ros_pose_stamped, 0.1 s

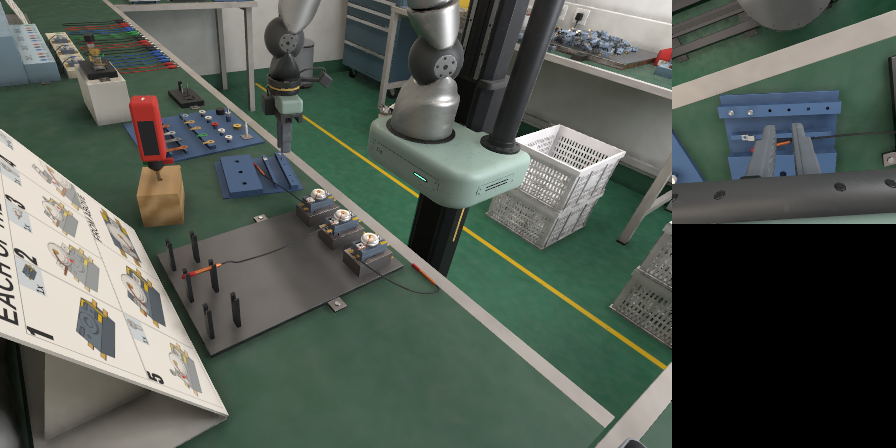R 348 -115 77, 0 0 -100, 22 98 1, 16. Base. Camera 772 632 503, -50 -63 -60, -82 57 8
pose: {position: {x: 0.3476, y: -0.1147, z: 0.0773}, orientation: {x: 0.111, y: 0.994, z: 0.003, w: 0.001}}
gripper: {position: 0.0159}
base: {forward: 0.0000, left: 0.0000, turn_left: 0.000}

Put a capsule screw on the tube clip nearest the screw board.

pose: {position: {x: 0.3382, y: -0.1507, z: 0.0603}, orientation: {x: 0.132, y: 0.991, z: 0.001, w: -0.003}}
